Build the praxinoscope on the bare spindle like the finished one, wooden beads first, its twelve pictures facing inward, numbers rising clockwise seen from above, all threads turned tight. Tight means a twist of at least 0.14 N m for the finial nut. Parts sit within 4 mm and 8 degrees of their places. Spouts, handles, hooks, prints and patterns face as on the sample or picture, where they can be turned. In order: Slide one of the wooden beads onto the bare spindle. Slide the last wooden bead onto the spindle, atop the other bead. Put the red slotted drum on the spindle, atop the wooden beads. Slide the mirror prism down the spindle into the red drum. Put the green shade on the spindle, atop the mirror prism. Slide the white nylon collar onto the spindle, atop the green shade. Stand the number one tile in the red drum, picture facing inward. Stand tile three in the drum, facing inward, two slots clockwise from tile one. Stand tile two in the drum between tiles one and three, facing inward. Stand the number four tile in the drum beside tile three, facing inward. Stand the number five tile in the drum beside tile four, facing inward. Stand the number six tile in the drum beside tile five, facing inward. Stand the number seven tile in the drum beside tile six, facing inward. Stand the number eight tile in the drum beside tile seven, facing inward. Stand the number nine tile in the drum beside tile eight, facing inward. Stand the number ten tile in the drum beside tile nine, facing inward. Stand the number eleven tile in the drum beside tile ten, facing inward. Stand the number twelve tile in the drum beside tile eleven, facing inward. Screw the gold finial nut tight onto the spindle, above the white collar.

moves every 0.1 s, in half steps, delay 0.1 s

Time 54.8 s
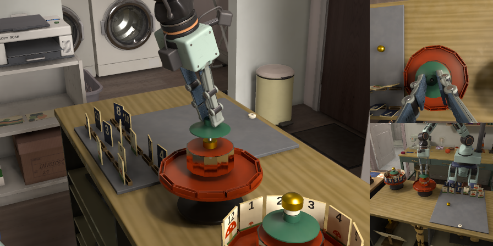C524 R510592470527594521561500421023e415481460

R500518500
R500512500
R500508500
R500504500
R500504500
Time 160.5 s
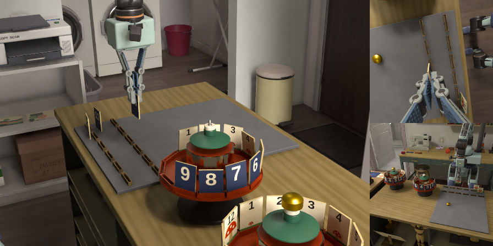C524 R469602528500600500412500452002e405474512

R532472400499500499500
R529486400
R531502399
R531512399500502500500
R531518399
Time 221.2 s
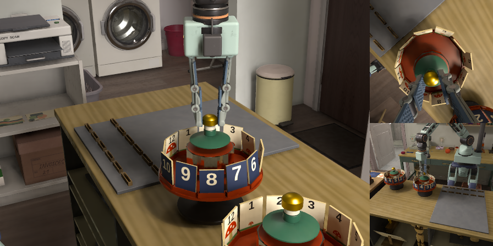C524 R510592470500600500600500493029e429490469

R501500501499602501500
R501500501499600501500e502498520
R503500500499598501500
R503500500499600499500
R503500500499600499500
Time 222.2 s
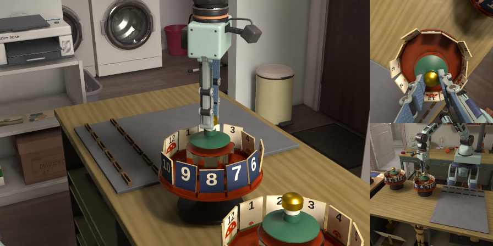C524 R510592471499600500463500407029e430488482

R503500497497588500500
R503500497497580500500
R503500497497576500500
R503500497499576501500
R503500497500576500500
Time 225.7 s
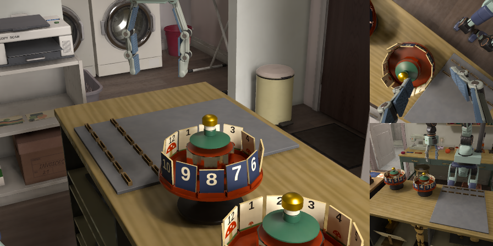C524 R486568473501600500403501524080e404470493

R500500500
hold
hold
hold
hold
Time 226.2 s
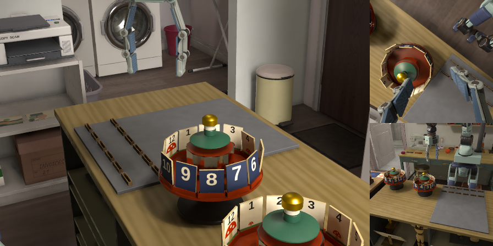C524 R485568473500600500403500524080e404470493

hold
hold
hold
hold
hold
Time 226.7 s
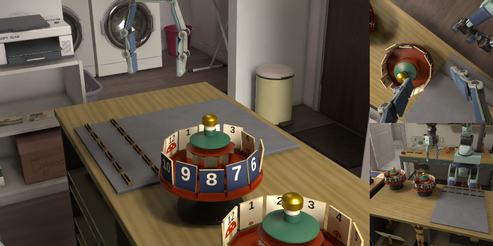C524 R485568473500600500403500524080e404470493

done
